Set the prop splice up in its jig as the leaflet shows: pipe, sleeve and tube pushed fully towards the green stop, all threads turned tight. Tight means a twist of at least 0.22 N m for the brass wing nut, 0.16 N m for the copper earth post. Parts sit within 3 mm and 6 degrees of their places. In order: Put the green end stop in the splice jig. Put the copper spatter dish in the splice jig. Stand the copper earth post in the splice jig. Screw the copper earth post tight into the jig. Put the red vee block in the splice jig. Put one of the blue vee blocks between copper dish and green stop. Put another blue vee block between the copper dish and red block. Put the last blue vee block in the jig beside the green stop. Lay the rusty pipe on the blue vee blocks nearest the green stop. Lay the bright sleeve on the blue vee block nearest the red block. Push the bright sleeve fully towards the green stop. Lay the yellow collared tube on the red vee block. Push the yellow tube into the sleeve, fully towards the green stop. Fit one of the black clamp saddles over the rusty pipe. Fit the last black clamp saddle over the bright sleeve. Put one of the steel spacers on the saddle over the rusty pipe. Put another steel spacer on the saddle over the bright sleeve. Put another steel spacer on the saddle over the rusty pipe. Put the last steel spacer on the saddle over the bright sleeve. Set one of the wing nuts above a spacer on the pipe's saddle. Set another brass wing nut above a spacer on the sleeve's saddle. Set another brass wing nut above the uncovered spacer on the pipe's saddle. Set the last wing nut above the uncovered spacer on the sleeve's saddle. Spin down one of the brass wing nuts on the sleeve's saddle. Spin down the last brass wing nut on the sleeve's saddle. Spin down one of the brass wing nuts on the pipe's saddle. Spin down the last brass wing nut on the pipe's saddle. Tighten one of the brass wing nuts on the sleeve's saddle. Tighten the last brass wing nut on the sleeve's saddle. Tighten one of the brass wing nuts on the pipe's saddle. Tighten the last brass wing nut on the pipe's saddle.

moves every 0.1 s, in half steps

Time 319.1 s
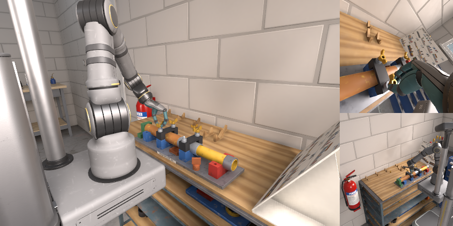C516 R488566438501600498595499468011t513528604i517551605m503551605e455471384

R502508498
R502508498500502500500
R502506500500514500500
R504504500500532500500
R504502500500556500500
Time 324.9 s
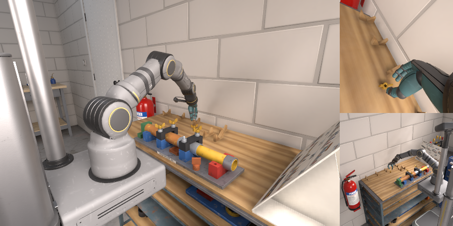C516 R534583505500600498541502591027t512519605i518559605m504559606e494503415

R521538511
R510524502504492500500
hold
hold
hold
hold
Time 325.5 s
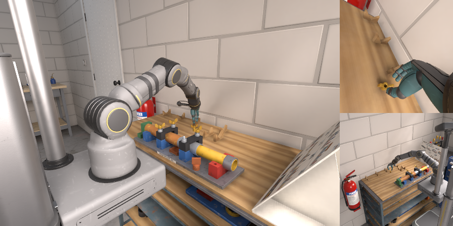C516 R535587506500600500536500593027t512519605i518559605m504559606e499509414

hold
hold
R498498500
hold
hold
R500500498
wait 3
R500508498
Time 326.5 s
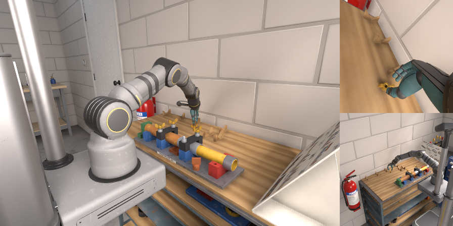C516 R535587506500600500536500593027t512519605i518559605m504559606e498509415

R498520498498500502500
R498532498
R500536498
R500534498
R500528498
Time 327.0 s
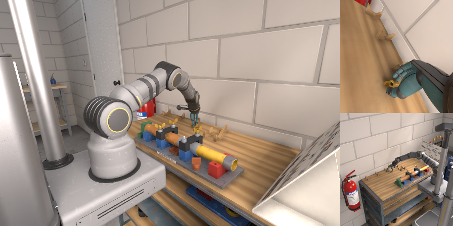C516 R535594505499600499536501593027t512519605i518559605m504559606e499512416

hold
hold
R502502498
Rt501504500i500498501m500496500
Rt501506500i500496501m500494500
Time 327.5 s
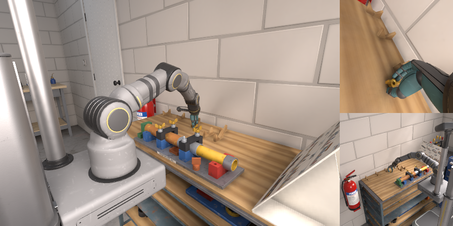C516 R535595505500600499536501593024t512521605i518559606m504557606e499514416

Ri500495500
Rt500505500i500493500m500494500
Rt500505500i500492499m500494499
Rt499500500i500493500m500494500
Ri500492499m500499499
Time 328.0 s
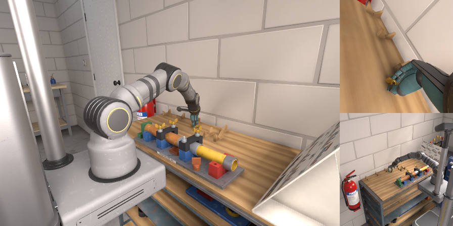C516 R535595505500600499536501593014t513525605i518552606m504550606e499514416

Rt500505499i500496499m500498499
Rt501512497i499494498m500498499
Rt502517495i499492497m500496498
R500498500m500495498
R500488500t501515495i499490496m500494497
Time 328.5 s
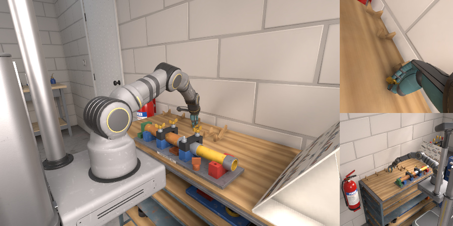C516 R535595505499600499536501593011t513527604i518551606m503550606e499514416

R500476500
R500464500t500512496i500491497m500495498
R502464498t500510497i500493498
R502472498
hold
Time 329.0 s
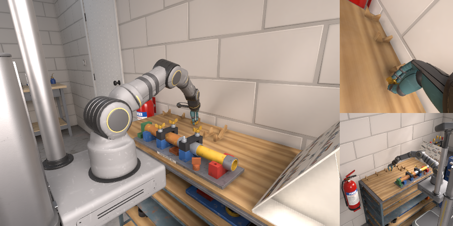C516 R535589505499600499536501593011t513527604i518551606m503550605e499511415

hold
hold
hold
R496482496500506500500
R490462492500512500500
R483428483502520500500
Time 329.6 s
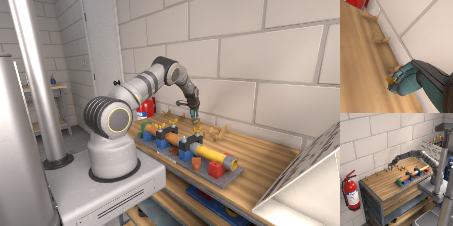C516 R534586505499600499539501592011t513527604i518551606m503550605e497508415

R475404475500528500500
R470388461500540500500
R467386444500550500500t500512496i499492497
R468402424500560498500t500513496i499491497
R470422408500568498500t500514496i499490497m501494498
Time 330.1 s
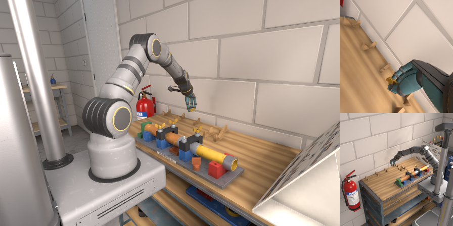C516 R528565495500600500566500575010t513527604i518551606m503550605e482489410

R475450397498572500500
R479470389498572500500
R482486383498572500500t500515495
R482494381498572498500
R482498381498574498500
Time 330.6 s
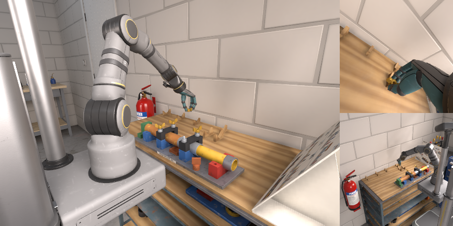C516 R523560472500600500594500533010t512527605i518551606m503550606e465477401

R482500381498574498500
R484500383498574500500
R484500381498572500500
R484500383498572500500
R482500381496572498500
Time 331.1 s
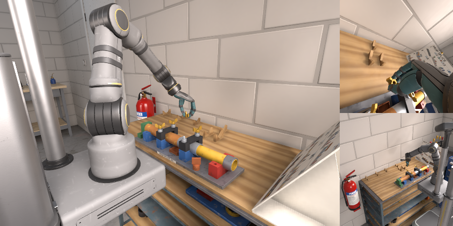C516 R519560450500600501599500487010t512527605i518551606m503550606e461473391

R482500381496572498500
R482498381496572500500
R484498383498572500500
R484498383498572500500
R483502385498572500500
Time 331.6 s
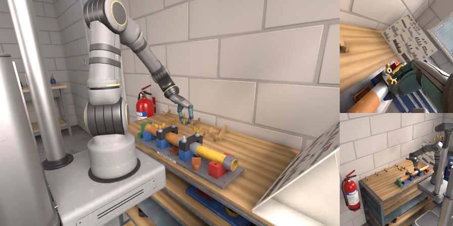C516 R515560424501600500577499436010t512527605i518551606m503550606e461470382

R483506393496566500500
R488518419496550500500
R492528450498532500500t502514495
R497526476
hold
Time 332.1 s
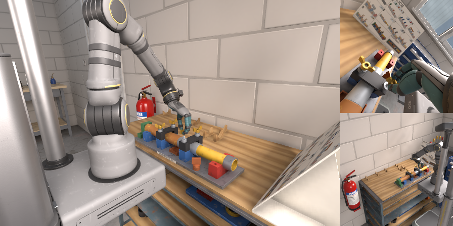C516 R513564411501600499556498417010t513527604i518551606m503550606e463470378

hold
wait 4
R504500502
hold
hold
hold
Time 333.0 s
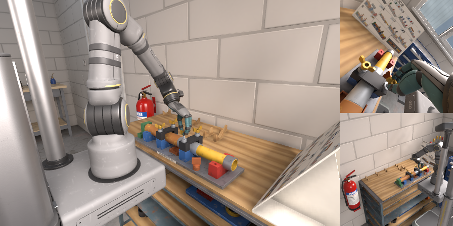C516 R513564411501600499556498417010t513527604i518551606m503550606e462470379

hold
R502502498496500500500
R502506496
R502508498496500500500
R502508498
R502508498
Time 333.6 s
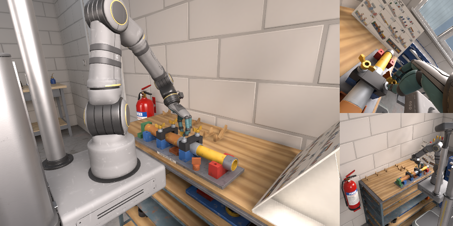C516 R513565410501600497556496417010t513527604i518551606m503550606e462470381

R502508498
R502508500
R502508500
R502508500
R502508500500502500500
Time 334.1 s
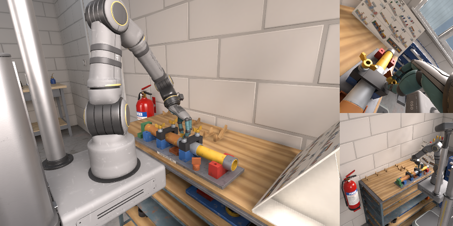C516 R513567410501600497556496417010t513527604i518551606m503550606e462470382

R502506500500514500500
R502502500500532500500
R502502498500556500500
R502502498500576500500
R502502498500588500500
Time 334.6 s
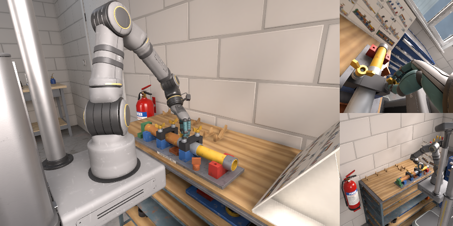C516 R513568410500600496527496404010t512527604i518550606m504550606e463472389

R502502500500590500500
R502502500500576500500
R502502500500558500500
R502502500500536502500
hold
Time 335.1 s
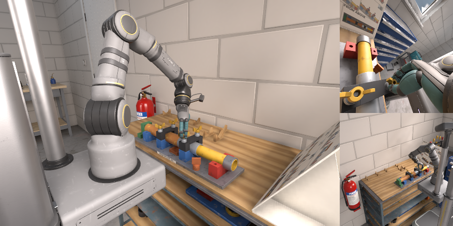C516 R513568410499600496483496402010t512527604i518550606m504550606e466476398

hold
R502502500500502500500
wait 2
Rt501507498i500495498m500497498
Rt501500500i500499500m500499500
Rt500499500i500501500m500501500
Rt500498500i500502500m500502500
Rt500498500i500502500m500502500
Rt500497500i500503500m500503500
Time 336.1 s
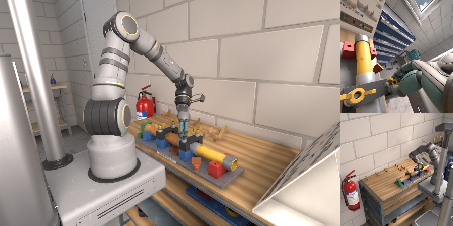C516 R513568410498600496481496402015t512525604i518553606m503553606e466477399

Rt501496500i499507500m500507500
Rt501497500i500505499m500505499
Ri500503499
hold
Rm500499500
Ri500499500
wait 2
R500488498
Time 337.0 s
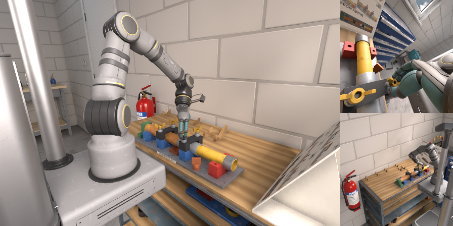C516 R513568410498600496481496402023t513521604i518557605m503557605e466477399

R500472498
R500454502496492500500
R502446508492476498500
R499452514486460495500
R497468518480444493500
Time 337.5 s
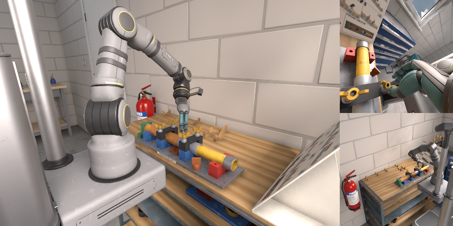C516 R513560411500600493491493401023t513521604i518557605m503557605e465474394

R497486520478436491500
R497500522477434489500
R497510520479436487500
R497516518483444487500
R497514512488456491500
